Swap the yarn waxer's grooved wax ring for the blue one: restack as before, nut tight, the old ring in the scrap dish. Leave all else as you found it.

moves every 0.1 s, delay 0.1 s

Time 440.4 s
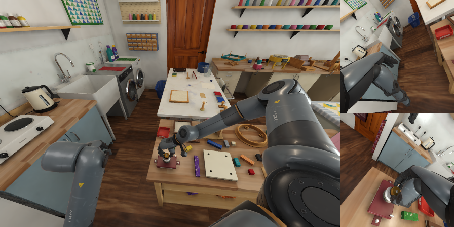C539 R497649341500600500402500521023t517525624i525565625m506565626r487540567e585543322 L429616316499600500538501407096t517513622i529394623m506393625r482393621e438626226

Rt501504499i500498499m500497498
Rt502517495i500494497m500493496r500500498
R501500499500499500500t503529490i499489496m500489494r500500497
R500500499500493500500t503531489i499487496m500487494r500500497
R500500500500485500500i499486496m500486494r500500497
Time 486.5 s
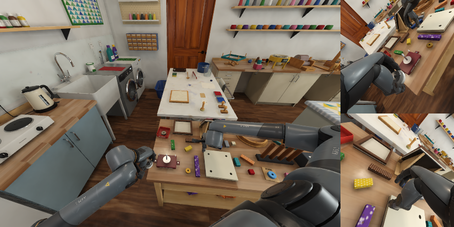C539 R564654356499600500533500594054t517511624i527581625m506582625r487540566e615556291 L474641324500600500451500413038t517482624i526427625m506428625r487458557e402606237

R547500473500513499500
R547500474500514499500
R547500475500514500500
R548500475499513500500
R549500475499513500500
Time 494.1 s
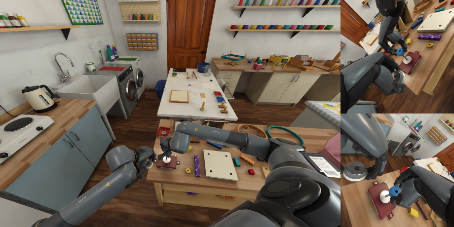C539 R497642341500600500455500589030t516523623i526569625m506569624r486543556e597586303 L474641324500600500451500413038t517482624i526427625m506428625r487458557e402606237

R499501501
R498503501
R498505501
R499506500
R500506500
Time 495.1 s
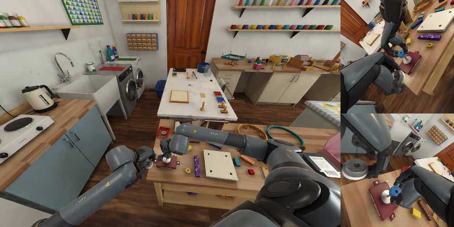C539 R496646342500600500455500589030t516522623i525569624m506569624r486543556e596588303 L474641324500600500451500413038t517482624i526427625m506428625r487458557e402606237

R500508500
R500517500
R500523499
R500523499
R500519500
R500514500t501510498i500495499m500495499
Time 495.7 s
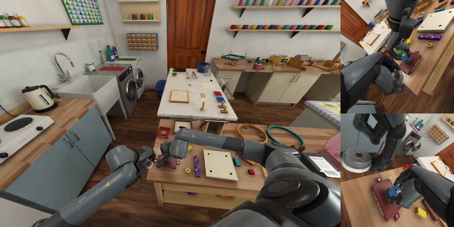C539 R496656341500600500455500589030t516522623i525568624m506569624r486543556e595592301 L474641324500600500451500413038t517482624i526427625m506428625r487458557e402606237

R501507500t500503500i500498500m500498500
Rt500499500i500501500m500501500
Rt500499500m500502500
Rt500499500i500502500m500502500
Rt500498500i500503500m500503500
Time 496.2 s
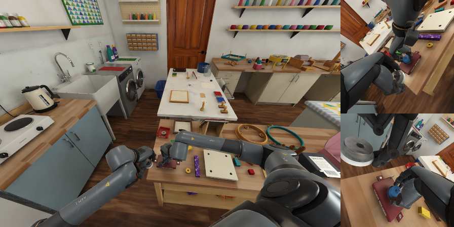C539 R497658342500600500455500589034t516520623i526570625m506571625r486543556e595592301 L474641324500600500451500413038t517482624i526427625m506428625r487458557e402606237

Rt500495500i501507500m500506500r500499502
Rt501492500i501509500m500508500r500499505
Rt501495500r500499505
Rm500504500r500499505
Rr500499505
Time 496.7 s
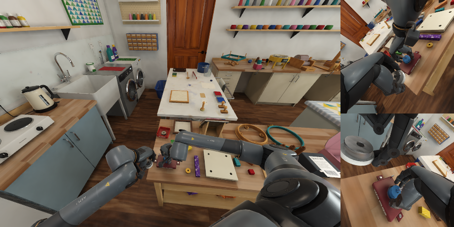C539 R497658342500600500455500589049t517513624i526579625m506579625r487542561e595592301 L474641324500600500451500413038t517482624i526427625m506428625r487458557e402606237

R500493500r500499504e500501499
R500483500t500502500i500499500m500499500r500499503
R500473499t500503500
R500467500t500507500i500497500m500497500r500499500
R503469498t500502500i500499500m500499500r500500501
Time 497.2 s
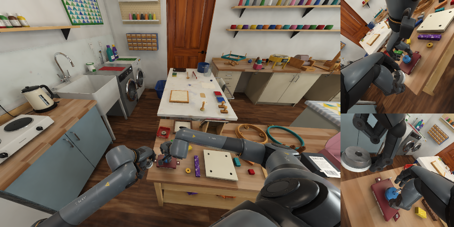C539 R497649341499600500455500589047t517515624i526579625m506579625r487540566e596589303 L474641324500600500451500413038t517482624i526427625m506428625r487458557e402606237

R509478495499501499500t500506499i500496499m500496499r500500499
R520487490t500498500i500499500m500499500r500500501 L504500503500498500500
R533493484500501500500t500498500 L511499508500495500500
R543497480r500500501 L520499514500494500500
R548499478500501500500 L528499520500494500500
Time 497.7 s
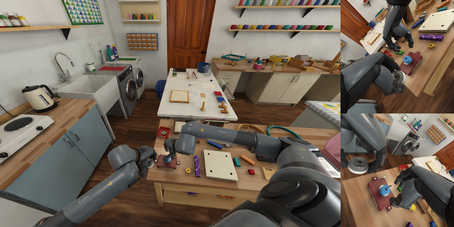C539 R507641336500600500457500590043t517517623i526577625m506577624r487540567e609576297 L477641327500600500455500411038t517482624i526427625m506428625r487458557e407608241

R544504479 L531499523501493500500
R535511482500501500500 L531499524501493500500
R525521487e509487484 L528501522500493500500
R517532492499502499500e505511488 L525502520500493500500
R510534495e501522492 L519505514501493500500
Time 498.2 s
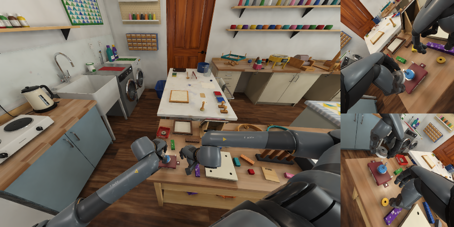C539 R526647327500600500458500591044t517517623i526577625m506577625r487540567e617563287 L493641339500600499466499406038t517482624i526427625m506428625r487458557e422609255

R504528498500501500500e499521495 L512508508501494500500t502487498i500508498r500499500
R501517499 L505508503501496500500
R499507499 L501504500500498500500
hold
hold
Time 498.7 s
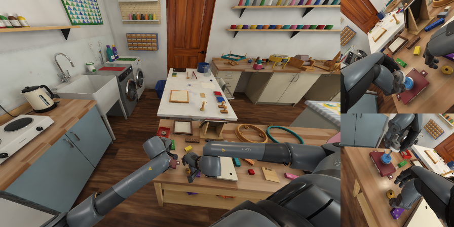C539 R528658326500600500459500591044t517517623i526577625m506577625r487540567e617569286 L497644342500600500474500403038t518482624i526427625m506428625r486457557e427610256

hold
hold
L500500500
L500502501
L500504501
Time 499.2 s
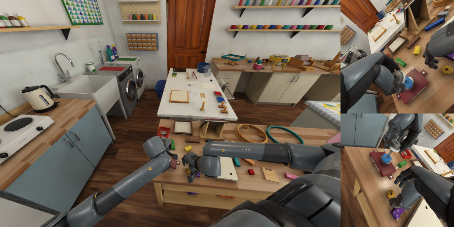C539 R528658326500600500459500591044t517517623i526577625m506577625r487540567e617569286 L497645342500600500474500404038t518482624i526427625m506428625r486457557e427610256

R501500500 L500505501
R500500500 L500505500
L500505500
L500504499
L500502499
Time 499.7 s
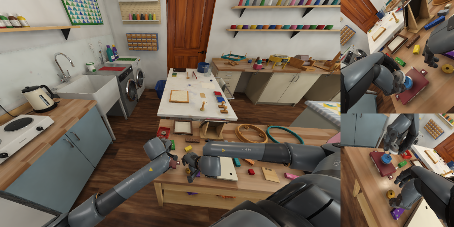C539 R528658326500600500459500591044t517517623i526577625m506577625r487540567e617569286 L497648342500600500474500404038t518482624i526427625m506428625r486457557e427611255

hold
L499500500
Lt500487498
R500501500 L500501500t500485497i500509498m500507497
R500507500 L500506500t500484497m500508497
R500513501 L500511500
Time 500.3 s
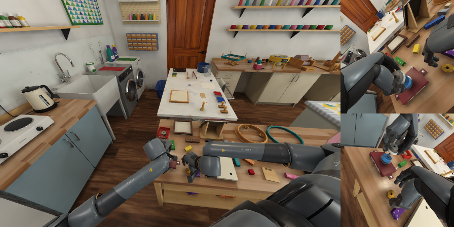C539 R528659326500600500459500591044t517517623i526577625m506577625r487540567e616570286 L497649342500600500474500404038t517483624i526428624m506429624r486457557e427611255

R500517501 L500514500
R500518501t500503500i500497500m500497500 L501515500
R500515499t500509500i499491500m500491500 L500513499
R501509500t500512500i499488500m500488500 L500509499t501488498i500506499m500505498
R500504499t500511500i499488500m500488500 Lt500497500i500502500m500502500
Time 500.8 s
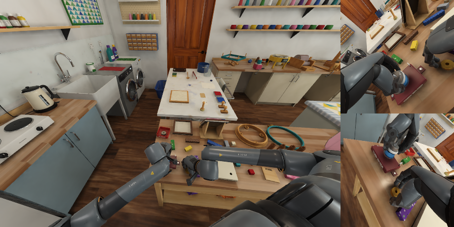C539 R528667327500600500459500591028t517524623i526569625m506569625r487540567e615576284 L497656342500600500474500404038t516483624i526428624m506428624r486457557e428613253

Rt500510500i499495500m500495500 L500499500t500501500i500499500m500499500
Rt500501499i500499499m500499499 Lt500501500i500499500m500499500
Rt501507498i500497499m500497498r500500498 Lt500502500i500498500m500498500
Rt502512496i499493498m500493497r500500497 Lt500502500i500498500m500498500
Rt502514496i499492498r500500497 Lt500506500i501494500m500493500r500501502
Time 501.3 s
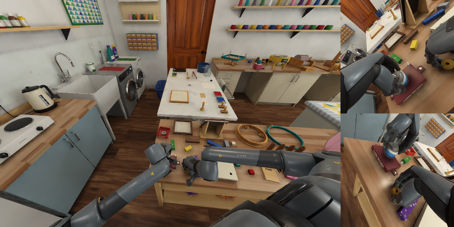C539 R528667327500600500459500591022t517527623i525566625m506566624r487540565e615577284 L497656342500600500474500404043t516486624i526425625m506426624r486457557e428613254

Rt501515496i499491498m500491497r500500497 Lt500506500i501491500m500490500r500501505
Rr500500497 Lr500502506
Rr500500497 Lt501501500r500501506
Rr500500497 Lr500501505
L500493500
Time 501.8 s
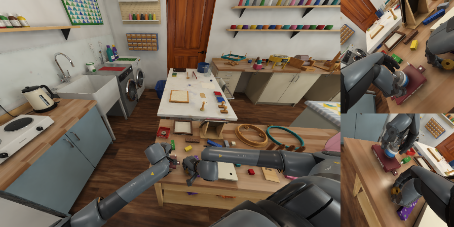C539 R528667327500600500459500591021t517527623i525565625m506565624r487540560e615577284 L497656342500600500474500404058t517491624i527416625m506416624r487460565e428613254

Rr500501497 L500483500r500500502e495496504
L499471500500498500500e495494507
L498462499500496500500e497493508
R500494500500498500500t502515496r500501499 L493462497500496500500
R500485500500494500500 L485468494500496500500
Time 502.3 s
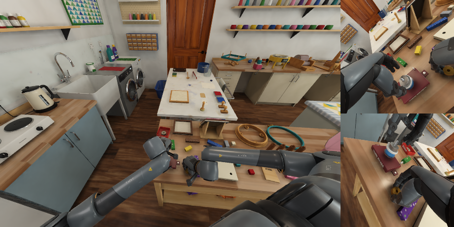C539 R528666327500600500458500591021t517527623i525565625m506565624r487541558e615576284 L496640342500600500478500402058t517490624i527416625m506416624r487460566e426610256

R497473501500491500500 L473477489500495500500
R495464502500490500500 L462483484500495500500
R491461504500490500500 L454490481500495500500
R486464507500491500500 L451496479499495500500
R480471509500491500500 L450499479499495500500
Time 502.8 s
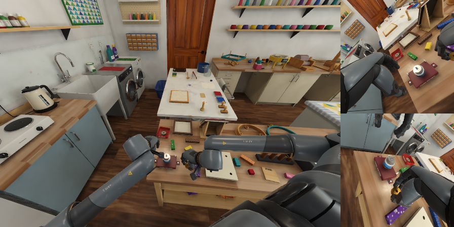C539 R524649328500600500443500582021t517527623i525565625m506565624r487542557e616560290 L476632333500600501487501401058t517490624i527416625m506416624r487460566e413611245

R476478512500490500500 L450500479499495500500e470496464
R470486515499490501500 L450501479500495500500
R465493517499491501500 L450501479500496501500
R462497518500491500500 L451500480499496501500
R462499518500491500500 L452500481499495500500
